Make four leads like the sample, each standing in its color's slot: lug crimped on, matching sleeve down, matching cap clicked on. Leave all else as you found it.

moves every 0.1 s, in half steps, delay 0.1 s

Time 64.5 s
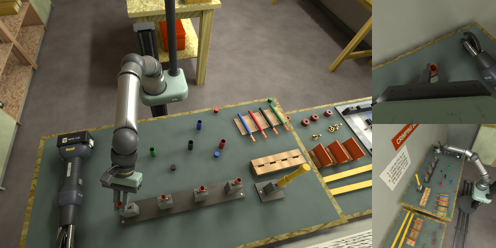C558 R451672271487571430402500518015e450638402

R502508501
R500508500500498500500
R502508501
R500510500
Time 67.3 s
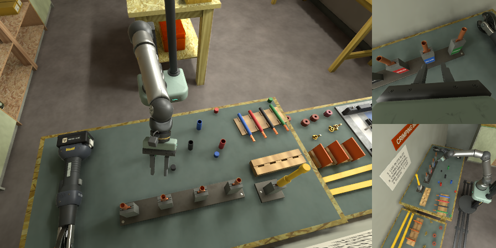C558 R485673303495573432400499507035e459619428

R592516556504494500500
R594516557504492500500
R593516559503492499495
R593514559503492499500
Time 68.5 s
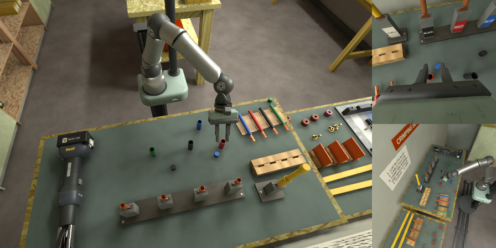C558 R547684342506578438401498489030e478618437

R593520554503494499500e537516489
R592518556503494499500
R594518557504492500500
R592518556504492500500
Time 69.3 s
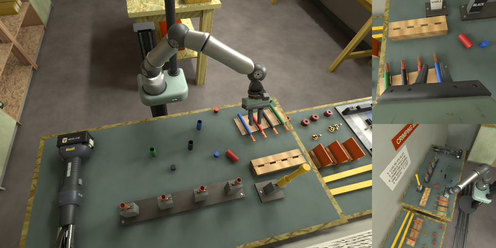C558 R591693369513582444403499477030e499629435

R593518559503492499500
R591520555504492500500
R589520554504492500500
R587520553503492499500
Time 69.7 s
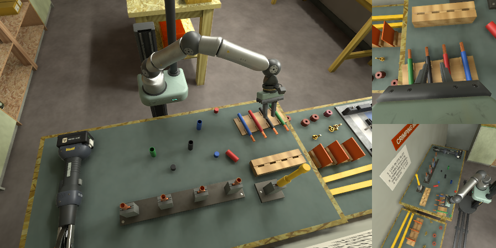C558 R609696381515583447404500472030e514640437

R575518546500494500500
R554516531500496500500
R531510518
R512502507501498498500
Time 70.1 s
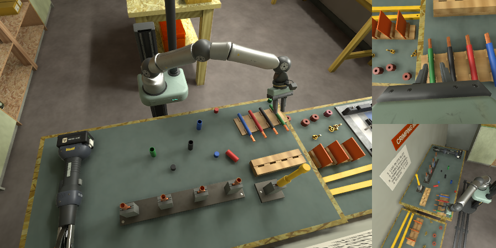C558 R622700388517584448405500469030e524649440

R503500502
hold
hold
hold
R501514498
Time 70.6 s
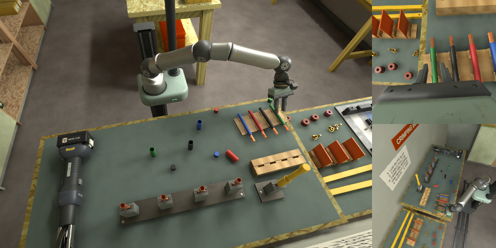C558 R622700389518584448405501469030e524649440

R503528499
R503532499499500502500
R502528501
R500520500
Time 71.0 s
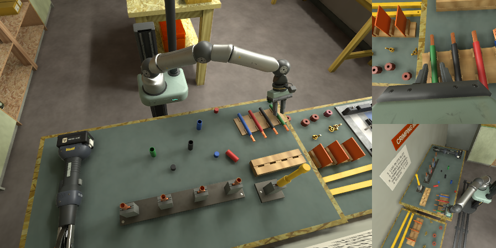C558 R623706389517584448405500469030e525651439

R500512500
R500506500
hold
hold
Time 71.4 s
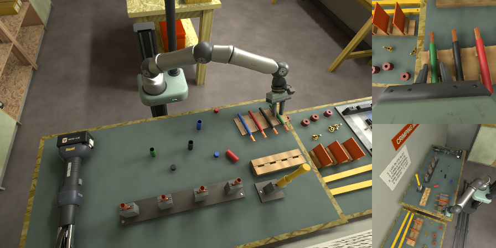C558 R623708389517584448405500469030e525651439

R500500500500500500470
hold
hold
hold
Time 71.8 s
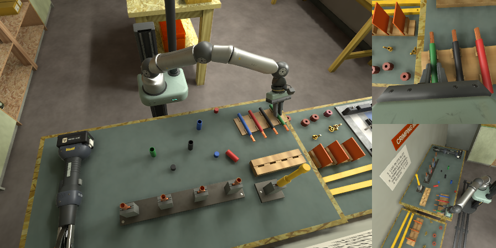C558 R623708389517584448405500469015e525651439

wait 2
R498474499502500501500e497500494
R493448496501498503500
R473438482499492509500
R453438470498486515500
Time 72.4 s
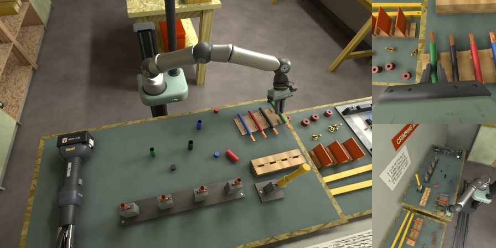C558 R619697386515584449407495464015e523649438

R432452458500480521500
R421468454499476525500
R418478450498474527500
R416482449498474527500
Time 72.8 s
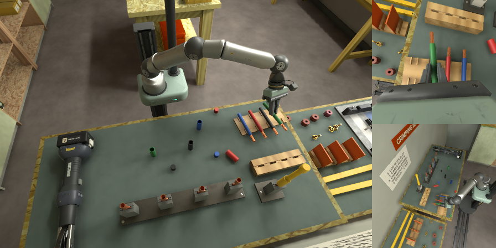C558 R601690375509586450418478448015e512640434

R415482448498474527500
R417478447498474527500
R419474448497474529500
R416474449497474529500e453478482
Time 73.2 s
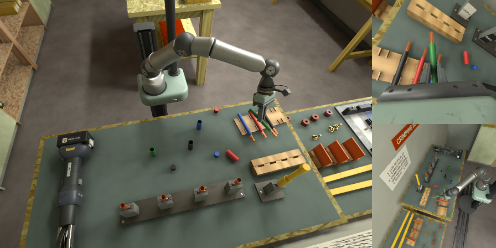C558 R583685363501586449437461433015e501633430

R416470449498474527500
R417468447498474527500
R419468448498474527500
R419466448498474527500
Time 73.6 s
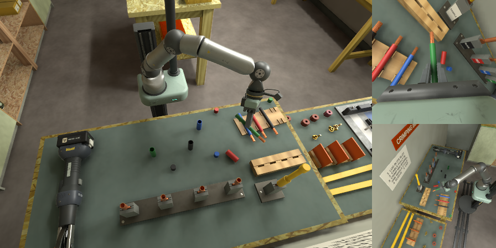C558 R567679353494585448458451424015e491628427

R417468447498474527500
R419468448496474527500
R419470448496474527500
R417472447498474527500
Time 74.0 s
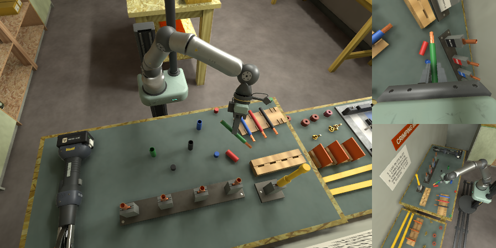C558 R548672341488582444485443419015e482624427

R417474447498474527500
R419472448498474527500
R419472448498474527500
R419474448496474527500
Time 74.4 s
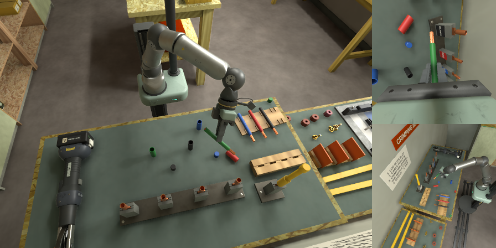C558 R530666329483578440514442420015e474622427

R419474448496474527500
R420472446498474527500
R418472445498474527500
R420470446498474527500
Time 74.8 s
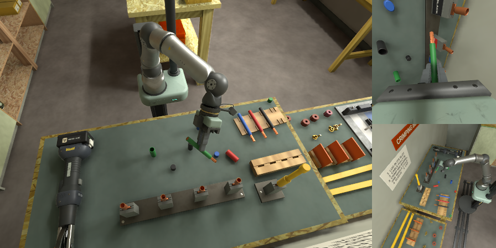C558 R512661317480573435542447427015e467621426

R422468447498474527500e464500490
R420468446497474526500e464502490
R418468445497474526500
R422464447497472529500
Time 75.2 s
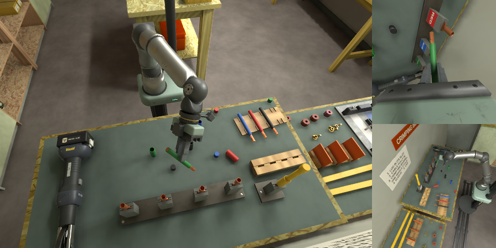C558 R494653305479568430566456438015e460621424

R422466443497472529500
R422468443497474526500
R423470446497474526500
R424472444497474529500
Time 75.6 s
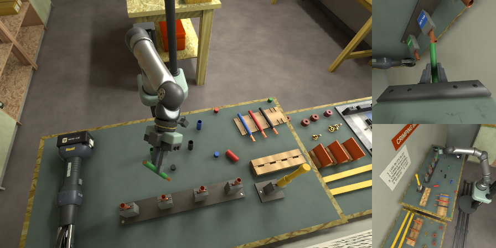C558 R474645291481562424586474457015e454624419

R423478441497474529500
R423482441497474526500
R426486445497474526500
R433492449498476524500
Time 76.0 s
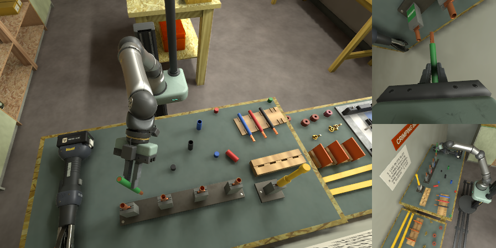C558 R459642279484557420596490474015e446630412

R450498459498480520500
R465500473497486512500
R483498485499494506500
R494500494
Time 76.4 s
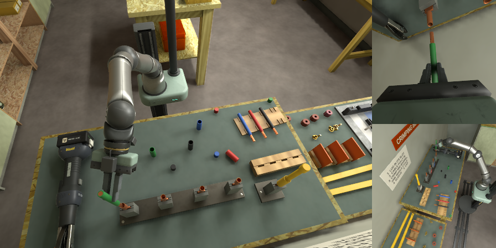C558 R451642272487555417599500484015e442634406

hold
hold
hold
hold
R503502506
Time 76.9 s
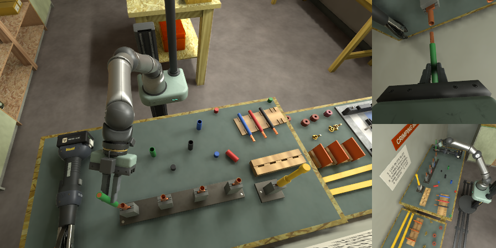C558 R451642272487555417599500484015e442635406

R506504513499498502500
R505510512
R501516503
R499520497
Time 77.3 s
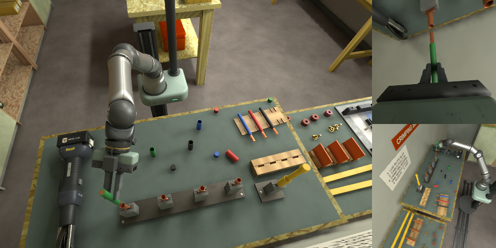C558 R451644274487554417599501485015e442632409

R500520500
R501520503
R502518501
R500512500
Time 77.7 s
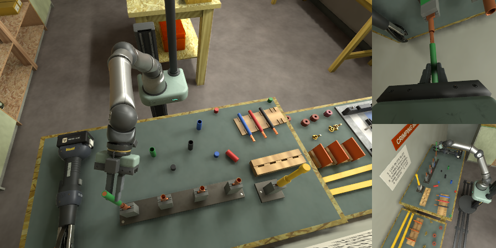C558 R451648274487554417599501485015e441631410

hold
hold
hold
R500512500
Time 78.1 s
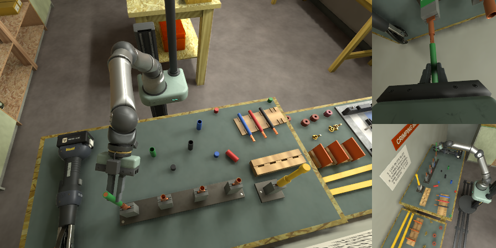C558 R451650274487554417599501485015e441631410

R500524500
R500528500
R500526500
R500518500
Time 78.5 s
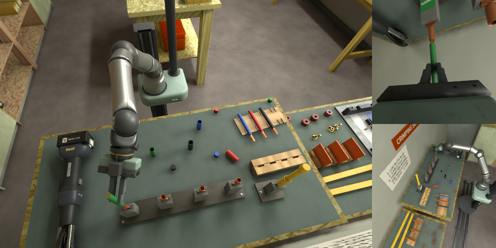C558 R451656274487554417599501485015e441631411

R500510500
R500504500
hold
hold
hold
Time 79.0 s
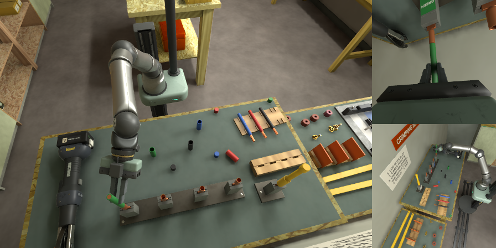C558 R451656274487554417599501485015e441631411

R500504500502500501516
hold
hold
hold
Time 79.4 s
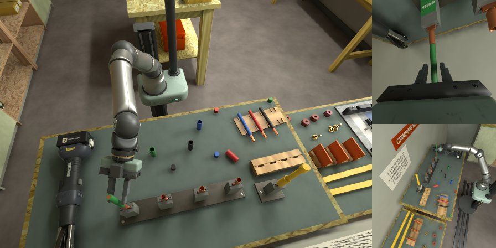C558 R451657274487555417599501485031e441631411

R503490511
R505478531e493478528
R514470552500504496500
R523468567501508491500
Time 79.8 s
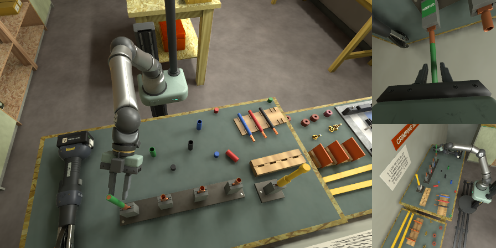C558 R453652282486555418599499483031e440626417

R539482569501514487500
R546500559502520480500
R553516545502524476500
R555526537502524473500
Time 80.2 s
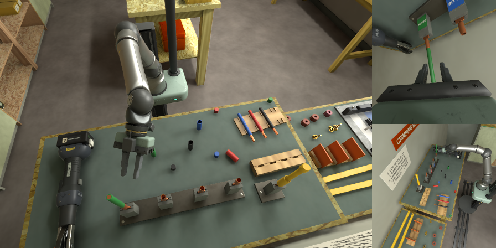C558 R463652294483558420594486470031e446619427

R554528534502526473500
R553528533503526474500
R553526536503526474500
R554524538502526473500
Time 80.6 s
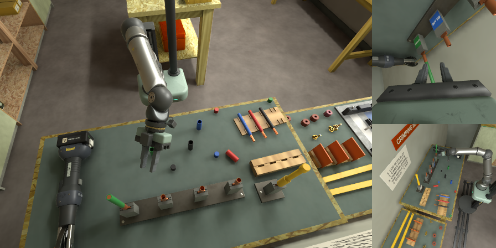C558 R476659303480563425580466450031e452618430

R556524539502526473500
R556524539503524474500
R555522541503524474500
R554520543503526474500
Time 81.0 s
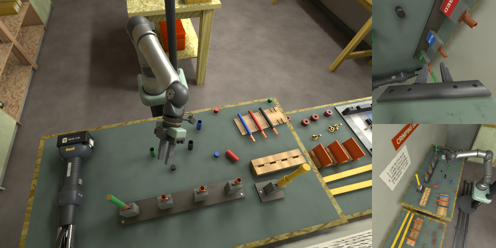C558 R488664312479569430560453435031e457617432

R556522542503526474500
R556524542502526473500
R556522542501526475500
R556522542502524476500
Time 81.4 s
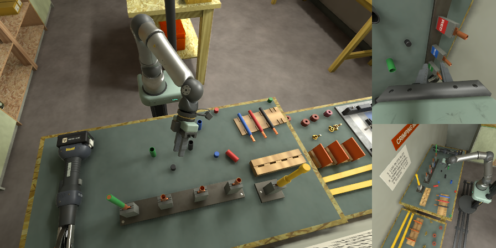C558 R501669322480574436535444425031e461617433

R557524540503524474500
R556524539502526473500
R556524539502526473500
R557524540503526474500
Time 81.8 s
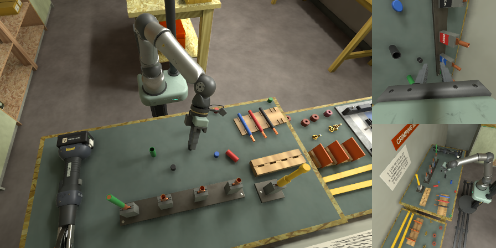C558 R514674331483579441508441420031e465617434

R556524539503524474500
R557524538502524473500
R557524538502526473500e512504495
R557524538502526473500
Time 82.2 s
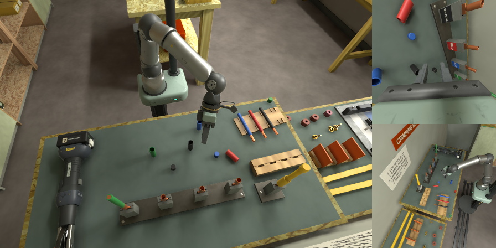C558 R525679339488582444483443420031e468617434

R557524538502524473500
R558522539503524474500
R557522538503526474500
R557522538501526475500
